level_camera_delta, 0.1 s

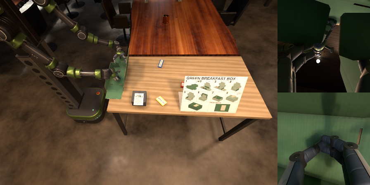R -271 999 868, 32 92 22, 13 19 -97, 0, tips 0 -2 144, 12 3 145, -12 -1 142. L -275 927 1018, -13 12 -98, 99 9 -12, 91, tips 0 80 142, 12 -30 146, -12 -26 146. Base. Camera 1817, -6 82 56, 100 7 0

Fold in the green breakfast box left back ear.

R495512501499500502500t500505498i500495498m500500502 L497511499499502509491t500495502i500506499m500504499 B500500500
